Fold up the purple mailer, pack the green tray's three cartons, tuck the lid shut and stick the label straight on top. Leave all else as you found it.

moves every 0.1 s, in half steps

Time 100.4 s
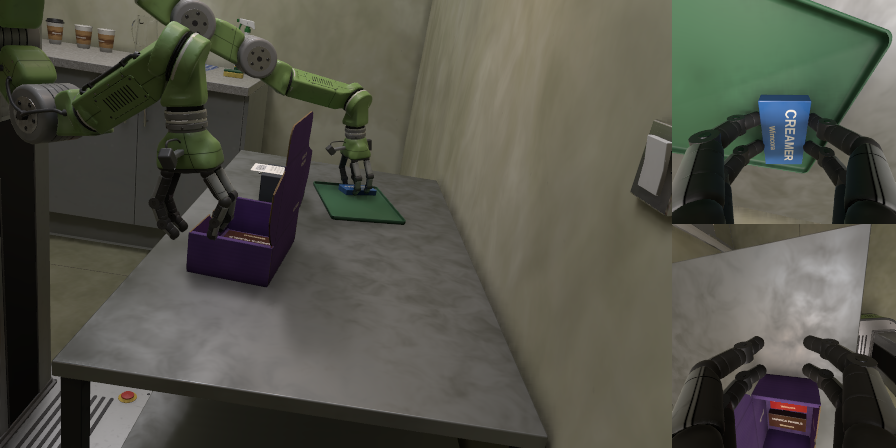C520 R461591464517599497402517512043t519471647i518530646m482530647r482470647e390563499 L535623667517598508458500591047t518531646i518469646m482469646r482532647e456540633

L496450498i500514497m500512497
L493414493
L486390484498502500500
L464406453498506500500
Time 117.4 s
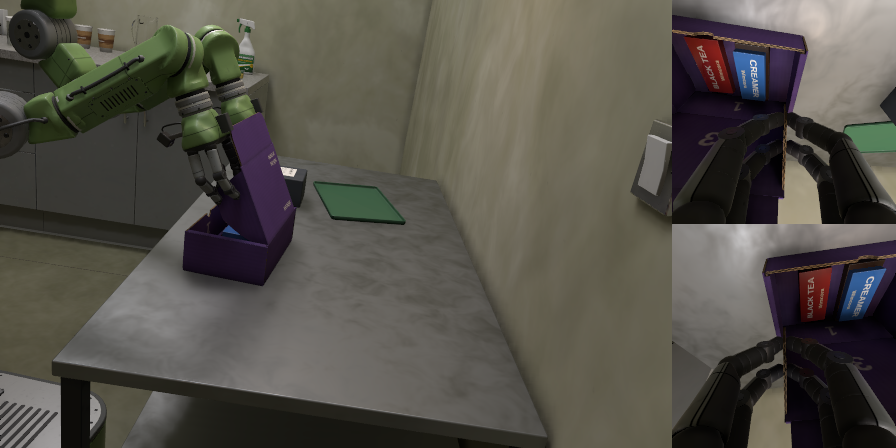C520 R465590505547588492523496597000t518494647i518508646m482508647r482494647e372569492 L472590558547588494505504600000t518508647i518494646m482494647r482508646e379570578

R469534504495500459500 L471536504493500459500
R473536503495500461500 L473538505493500459500
R480534501495500463500 L479536503495500463500
R484530502496500467500 L484532502496500467500
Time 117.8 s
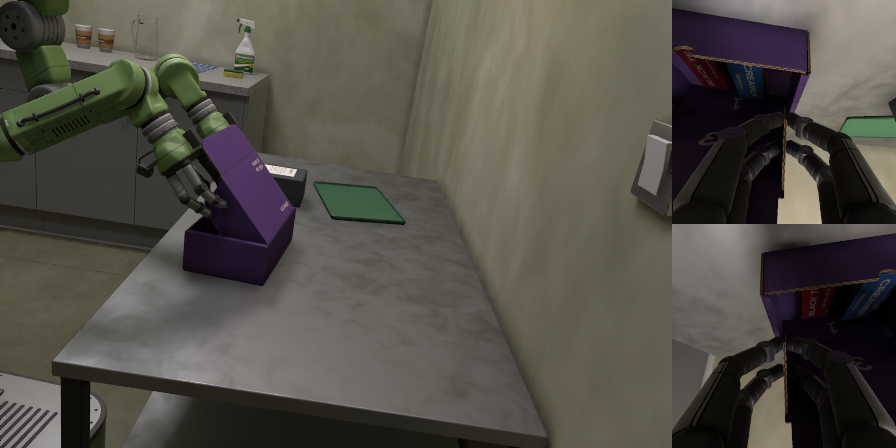C520 R460597506569572489522494597000t518494647i518508646m482508647r482494647e352579487 L468597559569572490507507600000t518508647i518494646m482494647r482508646e357578584

R488524501497500475500 L490524501497500475500
R492516501498500484500 L494516501498502484500
L496508500
R498502500 L498504500499500496500
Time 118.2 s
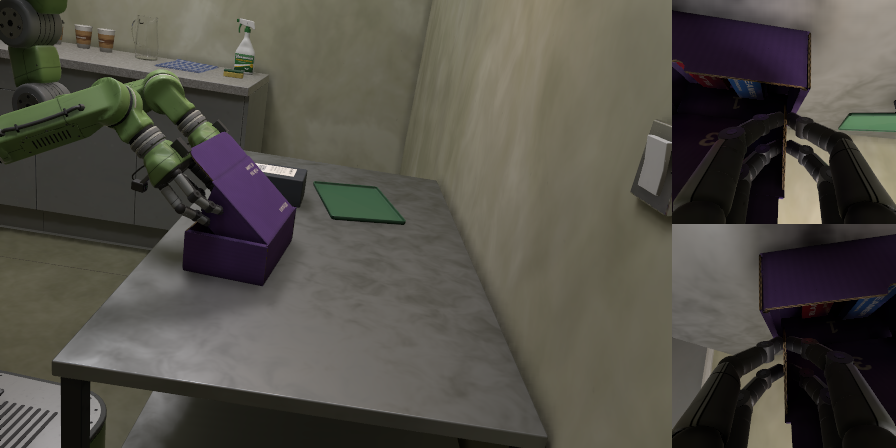C520 R459600506575565489521493598000t518494647i518508646m482508647r482494647e344580484 L467600559576564489508508599000t518508647i518494646m482494647r482508647e348579586

R500500500500500498500
L500500500
hold
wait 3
R502500498
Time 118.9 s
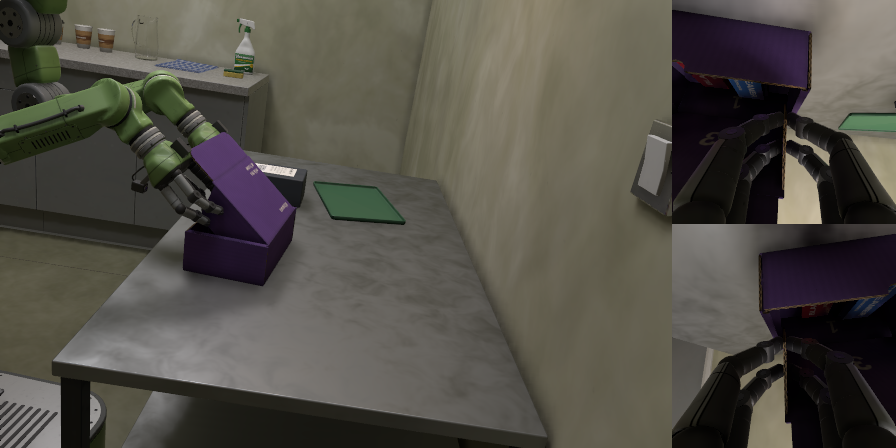C520 R459600506576565489521493598000t518494647i518508646m482508647r482494647e344580484 L467600559576564489508508599000t518508647i518494646m482494647r482508647e347579587

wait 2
Li500511495r500487493
hold
Lt500492497i500509496m500511495r500490495
L496498501t500497499i500503499m500504499r500497499
L494496501t500501500i500499500m500499500r500501500
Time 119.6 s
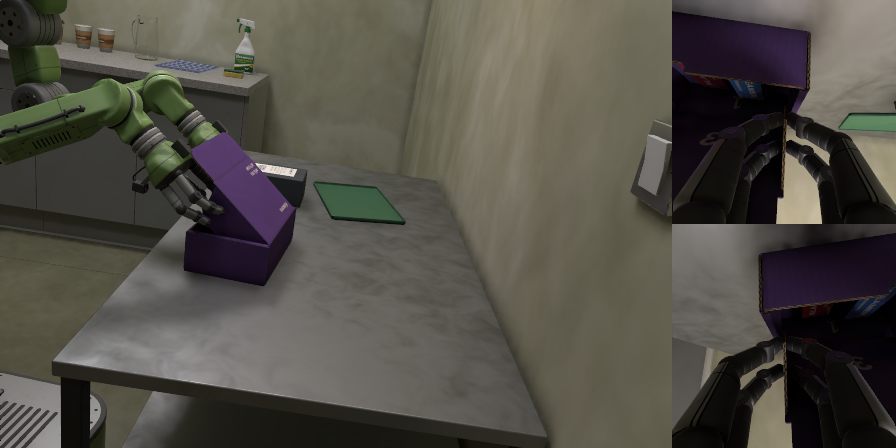C520 R460600506576564489521493598000t518494647i518508646m482508647r482494647e344580484 L466600559576564489508508599000t518508647i518493647m482493648r482508647e347579587

L494494501t500501500i500499500m500499500r500501500
L494494501t500502500i500498500m500498500r500502500
L492492501t500502500i500497500r500502500
Ri500490496 L486488502t500505499i500494500m500494499r500505500
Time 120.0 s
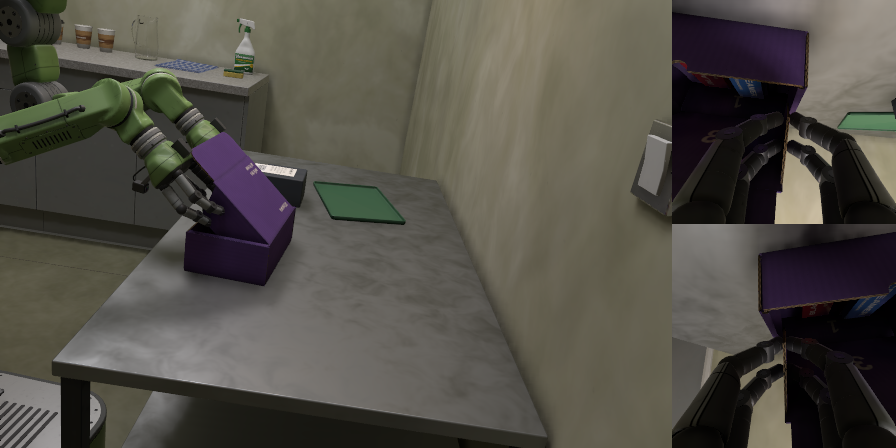C520 R460600506576565489521493598000t518494647i518508646m482508647r482494647e344580484 L465599560576564489508508599006t518513648i518491647m482491648r482511647e346579587

L467476504t500510498i500489500m500488499r500510500
L448466510502500502500t500516498i500484500m500484499r500515500
L440468531505502511500t500518499i500482500m500482500r500518500
L447478556507504521500t500517500i500481500m500481500r500519500
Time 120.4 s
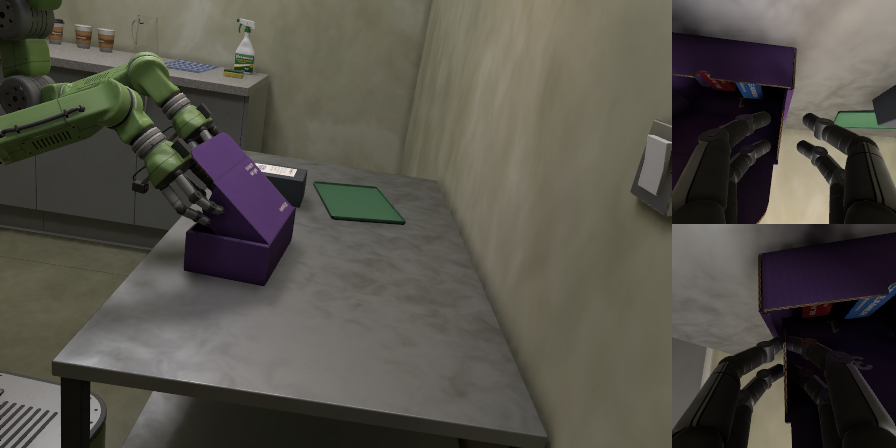C520 R460600506576564489521493598000t518494647i518508646m482508647r482494647e344580484 L455593564573568489509506599041t518531646i518474647m482474647r482527647e340577588

L474504581512508532500t500515501i500481500m500481500r500519500
L503522591513512540500t500513501i500483500m500483500r500517500
L527494572503514541500i500488500
L543448542492516535500
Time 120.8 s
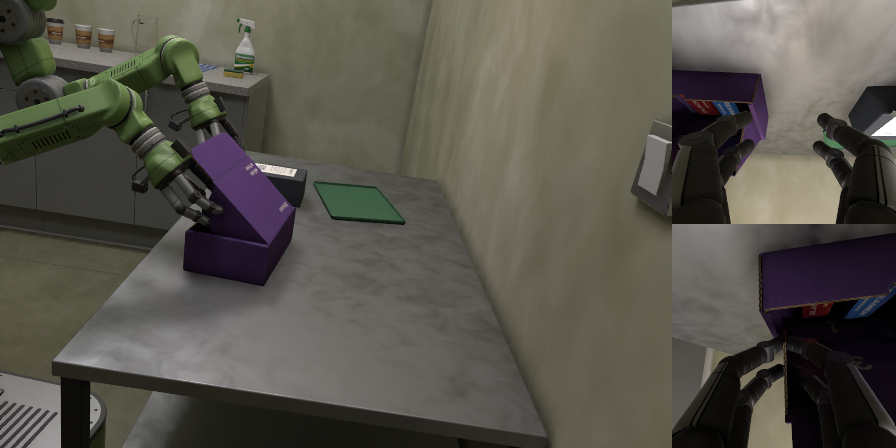C520 R459600506576565489521493598000t518494647i518508646m482508647r482494647e344580484 L456593580552584487516506598074t518545647i518456647m482455647r482545647e351575582

L551410510483516526500
L550392490477514519500
L544386473476512515500
L533394460476508513500
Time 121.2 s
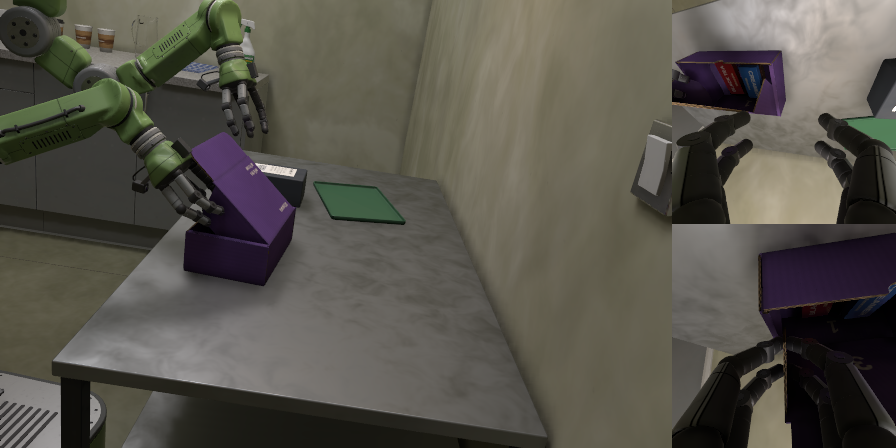C520 R459600506576565489521493598000t518494647i518508646m482508647r482494647e344580484 L465571577538587468524524594076t518546647i518454647m482454647r482546647e379565586

L502424432481498510500
L470458404485486506500
L447478389490480503500
L444486386494476503500
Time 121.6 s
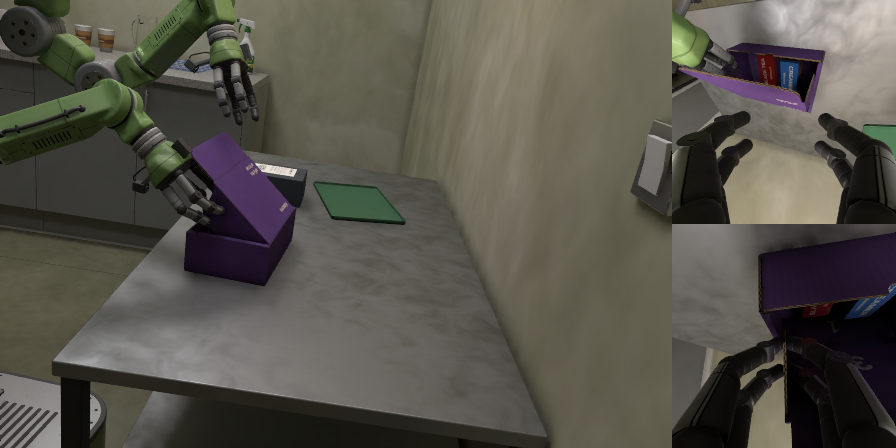C520 R460600506576564489521493598000t518494647i518508646m482508647r482494647e344580484 L460562557538585464513533593076t518546647i518454647m482454647r482546647e382562583

L448498385499472506500
Re500502500 L456512384505470509500e478498463
Re500504500 L464524383512468514500e489482458
Re500504500 L470528385514468518500e508474451
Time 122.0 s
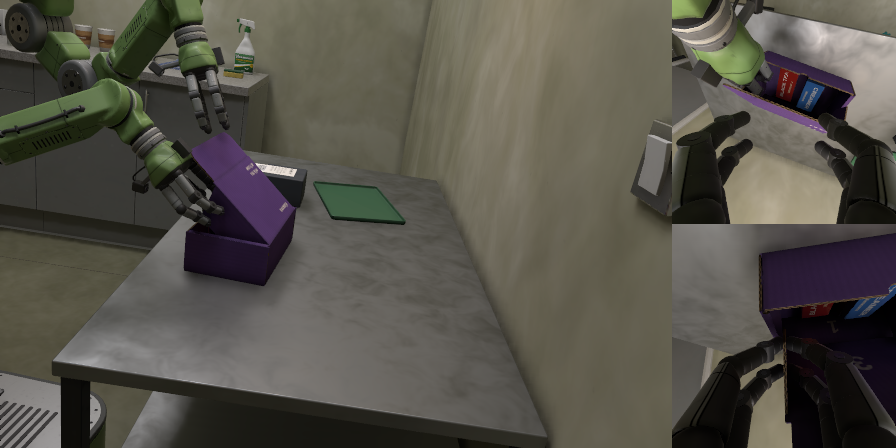C520 R460600506576564489521493598000t518494647i518508646m482508647r482494647e344581484 L451566533538590479489527596076t518546647i518454647m482454647r482546647e377562575

Re500504500 L488530402509474525500e530462449
Re500504500 L505528424500484532500e544454457
Re500504500 L509520457497492528500e537464476
Re500504500 L506508483494498517500e521480491
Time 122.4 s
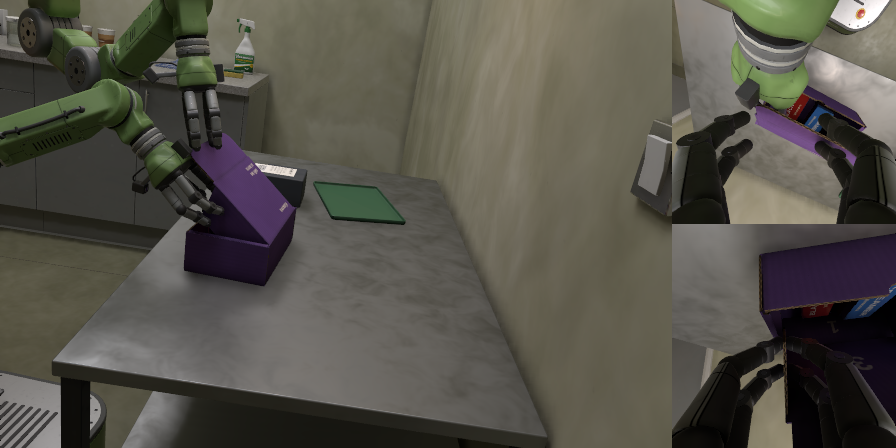C520 R460600505576565489521493598000t518494647i518508646m482508647r482494647e344582484 L451571519522596485473521594076t518546647i518454647m482454647r482546647e384553566

L502502498
hold
hold
hold
hold
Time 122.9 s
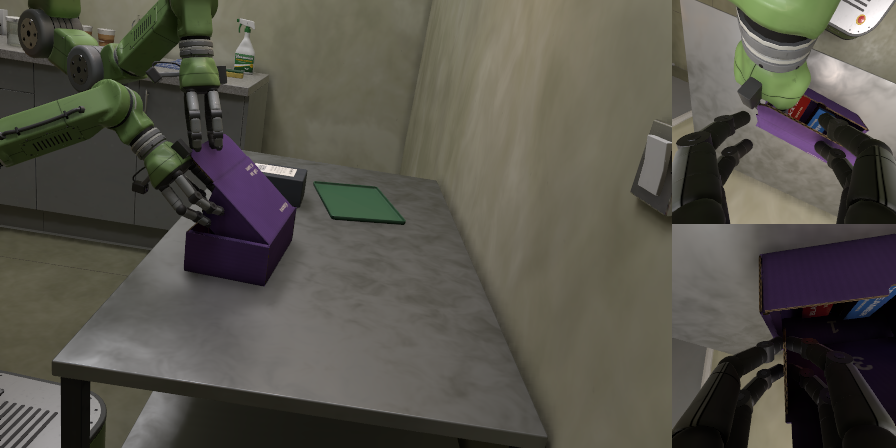C520 R460600505576564489521493598000t518494647i518508646m482508647r482494647e344582484 L451571519520596483474522594076t518546647i518454647m482454647r482546647e385553566

hold
L500500500
hold
hold
Lr500500499
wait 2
R498498502t500505498i500495498m500491497r500507497 L498502500
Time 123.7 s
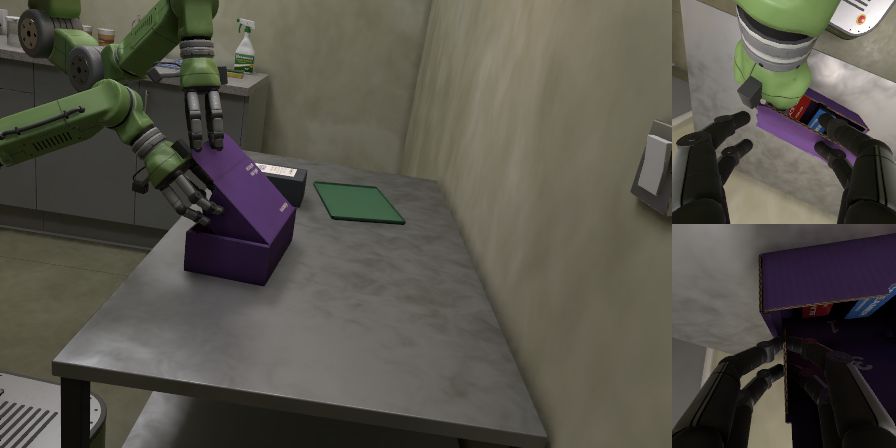C520 R460600505576564489521493598000t518494647i518508646m482508647r482494647e344582484 L452571519520596483474522594076t518546647i518454647m482454647r482545646e386553566

R496496503t500499500i500499500m500499500r500501500 L496502500r500501501
R494494503i500501500m500501500r500499500 L496502501
R492494503t500499500i500502500m500502500r500499500
R490492503t500499499i500503499m500502499r500499499
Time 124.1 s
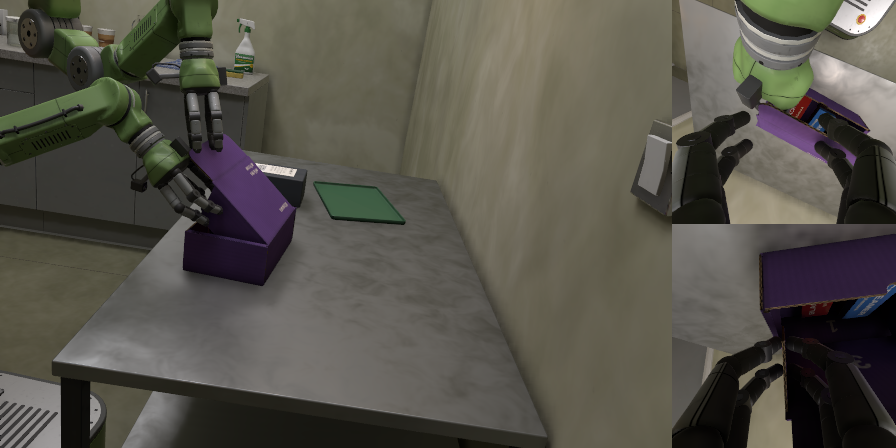C520 R459599506576564489521493598003t518491647i518510646m482510648r482492648e344582484 L452572519520596483474522594076t518546647i518454647m482454647r482546647e385553566

R486488502t500498499i500503500m500503499r500498499
R463474505t500492499i500509500m500507499r500491499
R443462503496496501500t500485499i500514501m500512500r500486500
R446458465479480509500t500479499i500518501m500516500r500482500
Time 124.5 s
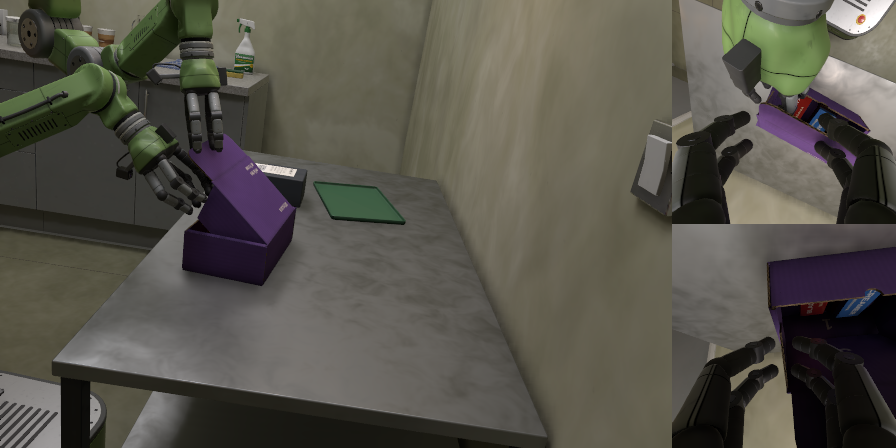C520 R451593506575565489518495598024t518480646i518520646m482518647r482483647e340581482 L452572519520596483474522594076t518546647i518454647m482454647r482546647e385553566

R462462421461460519500t500482500i500519501m500518500r500481500 L496500500
R481470397451448524500t500485500i500519500m500518500r500481500e485494506 L492504501498506500500e493498507
R497478395445440523500t500486501i500519500m500518500r500481500e500500514 L484508502496514501500e484500514
R521488412445434521500t500484500i500519499m500519499r500481499 L475520507494518503500
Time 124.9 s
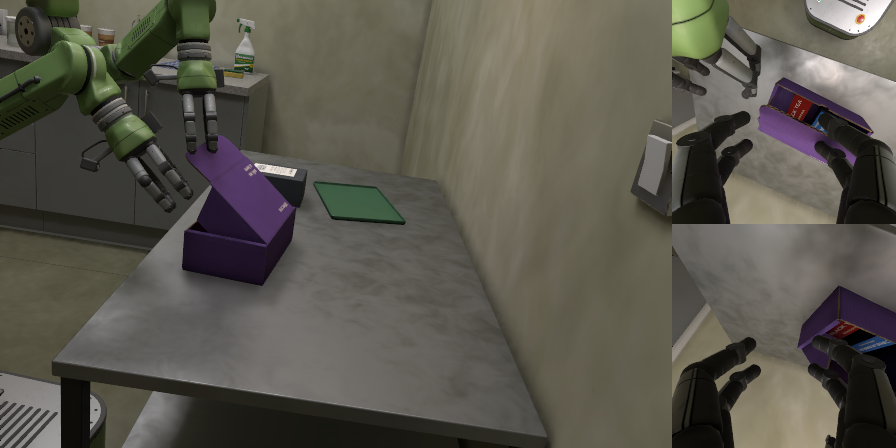C520 R447588485568573493477530593068t518459647i518542647m482539647r482460647e336579484 L449573519518596480480524595076t518546647i518454647m482454647r482546647e384553567

R540494434447428520500t500483500i500519500m500519500r500481500 L467532510492520503500
R556500459451426518500t500482500i500519500m500519500r500481500 L462546513489522505500
R564504472456424515500t500482500i500519500m500519500r500481500 L460552513487524506500
R567506480458422515500t500481499i500517499m500518499r500482499 L464556512487526506500
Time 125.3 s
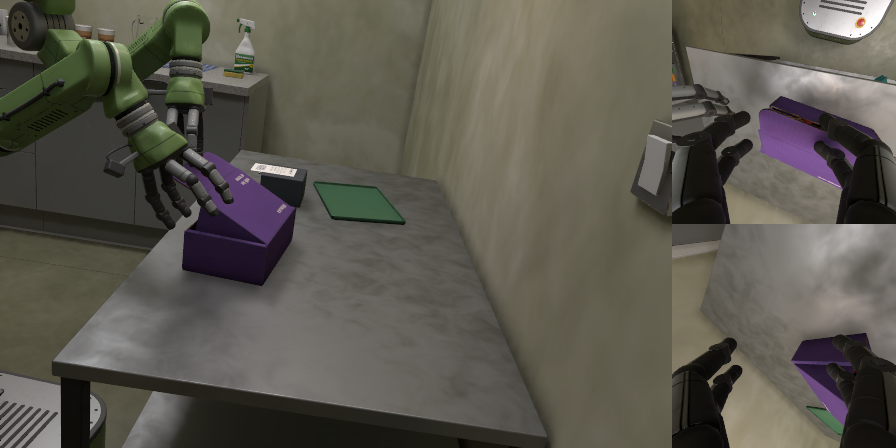C520 R460589477560580502431550553114t518436647i518566647m482563647r482437647e353577484 L442583521511595470495531595076t518546647i518454647m482454647r482545647e377560573

R567506482458422515500t500488500m500514499r500486499 L467556510487526506500
R568506490458422513500t500493500 L472554511487524508500r500502500
R566506500460422511500 L479552509489522509500
R566506520463420509500 L485546508491520507500
